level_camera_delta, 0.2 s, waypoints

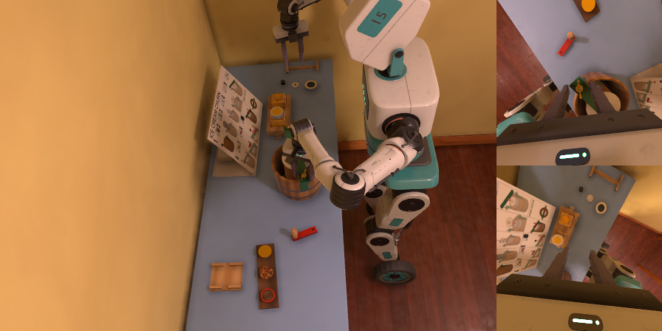R -19 1252 1446, 0 100 0, 98 0 19, 52. L -20 1366 951, -4 100 2, -91 -4 40, 52. Base. Camera 1590, -13 79 59, 99 16 0

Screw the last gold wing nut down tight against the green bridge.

R500500500500499500500 L460490488500500499500
